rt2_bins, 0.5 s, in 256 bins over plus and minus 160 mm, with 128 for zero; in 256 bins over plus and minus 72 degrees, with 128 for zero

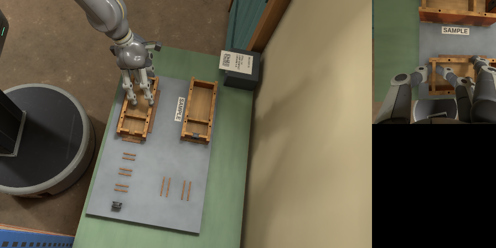R 619 14 65, 39 -13 -91, -17 -98 7, 3, tips 0 -15 175, 30 95 176, 0 11 177, -30 95 176. Base. Camera 672 -510 969, 8 37 -93, 100 2 9

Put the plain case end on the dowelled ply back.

0 129 128 126 128 128 128 236 128 120 130 128 128 128 128 139 131 128 128 128 128 128 128
